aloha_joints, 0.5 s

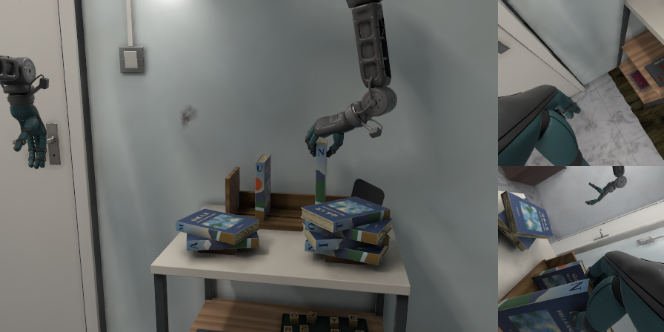R joints -26 85 -71 77 -136 -67 141, 104 -547 240, 56 0 -83, 24 96 16, 21, tips 14 29 124, 22 65 125, 4 66 125, -13 67 121. L joints -40 18 -6 127 12 -81 1, 171 242 246, -55 11 -83, -80 23 56, 96, tips 15 12 123, 21 -106 124, 4 -106 125, -13 -107 122. Torso joints 716. Base. Camera -1154 -115 507, 96 -17 -23, -18 -98 0
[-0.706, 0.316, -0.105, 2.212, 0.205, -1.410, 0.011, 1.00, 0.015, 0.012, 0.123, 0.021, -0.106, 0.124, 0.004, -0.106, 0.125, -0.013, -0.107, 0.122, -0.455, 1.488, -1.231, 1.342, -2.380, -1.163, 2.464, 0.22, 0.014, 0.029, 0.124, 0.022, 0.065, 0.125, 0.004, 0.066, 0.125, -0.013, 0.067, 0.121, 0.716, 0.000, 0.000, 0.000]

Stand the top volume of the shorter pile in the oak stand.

[-0.705, 0.315, -0.106, 2.211, 0.205, -1.409, 0.011, 1.00, 0.015, 0.012, 0.123, 0.021, -0.106, 0.124, 0.004, -0.106, 0.125, -0.013, -0.107, 0.122, -0.315, 1.289, -1.194, 1.062, -2.557, -1.135, 2.642, 0.06, 0.014, 0.062, 0.110, 0.021, 0.050, 0.120, 0.004, 0.056, 0.121, -0.012, 0.062, 0.120, 0.717, 0.000, 0.000, 0.000]
